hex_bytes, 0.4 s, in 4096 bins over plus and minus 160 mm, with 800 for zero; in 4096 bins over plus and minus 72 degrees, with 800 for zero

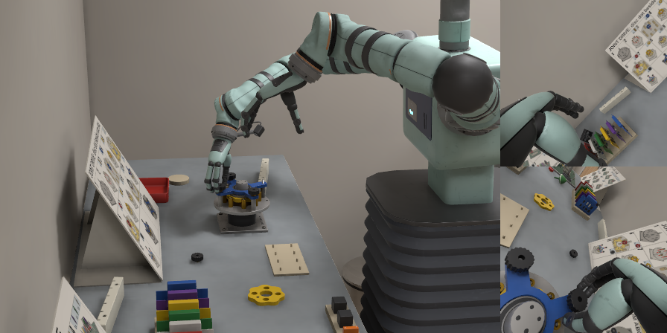R -72 744 1926, 1 100 1, -43 2 -90, 33, tips 13 16 104, 17 62 105, 3 62 105. L 44 455 1466, 0 100 0, 99 0 11, 81, tips 13 10 103, 18 -89 104, 3 -90 105. Base. Camera 859, 0 34 94, 100 0 0

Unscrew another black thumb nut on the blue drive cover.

816808801807808C909848008008008008008008008008007FC7FD802800800800000800800800800800800800800800800800800
